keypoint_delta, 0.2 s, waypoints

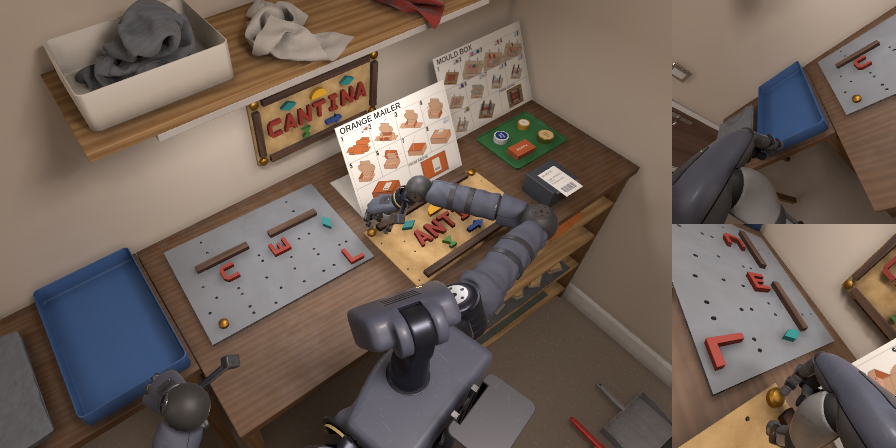R 95 1197 991, 0 100 -1, -91 1 41, 19, tips 15 23 124, 15 71 125, 7 44 69, -10 41 61, -22 40 55. L -324 994 385, 0 100 0, 74 0 -67, 96, tips 15 12 123, 21 -106 124, 4 -106 125, -13 -107 122, -28 -104 102. Base. Camera 1246, -2 76 65, 100 3 0

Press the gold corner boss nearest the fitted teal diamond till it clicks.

R503509499499500500499500500t500501500i500500500m500500502r500500503l501498502 L500500500 B500500500
